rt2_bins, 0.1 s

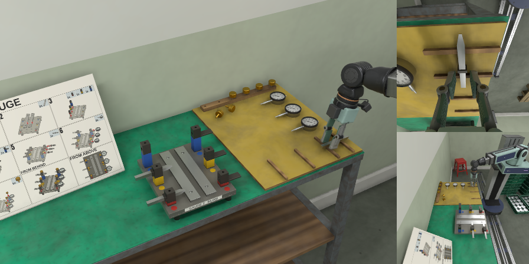R 252 -489 33, 26 0 -97, 0 100 0, 26. Base. Camera 1103 341 926, -35 -72 -60, -89 45 -3

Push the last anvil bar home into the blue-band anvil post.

0 128 128 128 128 128 128 254 128 128 128
